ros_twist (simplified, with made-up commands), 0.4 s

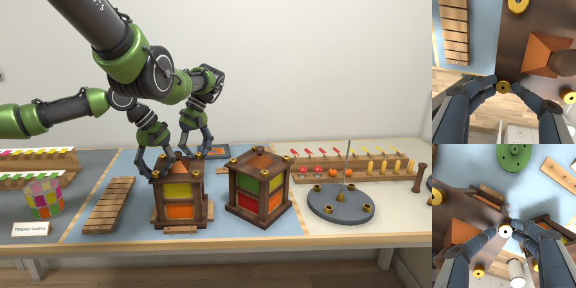R 584 -15 194, 5 -2 -100, 96 -27 5, 25, tips 0 -22 146, 12 20 146, -12 20 147. L 424 -3 194, -4 4 -100, 68 -73 -5, 24, tips 0 21 146, 12 -20 146, -12 -20 147. Base. Camera -34 -633 624, 69 60 -42, 64 -77 -4

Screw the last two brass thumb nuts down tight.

right_twist: {linear: {x: -0.002, y: 0.000, z: -0.002}, angular: {x: 0.01, y: 0.01, z: -0.38}}
right_gripper: {position: 0.003}
right_thumb: {thumb_x: 0.000, thumb_y: 0.018, thumb_z: -0.009}
right_index: {index_x: 0.000, index_y: -0.010, index_z: -0.005}
right_middle: {middle_x: 0.000, middle_y: -0.012, middle_z: -0.007}
left_twist: {linear: {x: 0.002, y: -0.003, z: -0.002}, angular: {x: 0.00, y: -0.01, z: -0.38}}
left_gripper: {position: 0.003}
left_thumb: {thumb_x: 0.000, thumb_y: -0.018, thumb_z: -0.008}
left_index: {index_x: 0.000, index_y: 0.011, index_z: -0.005}
left_middle: {middle_x: 0.000, middle_y: 0.012, middle_z: -0.005}
cmd_vel: {linear: {x: 0.000, y: 0.000}, angular: {z: 0.000}}
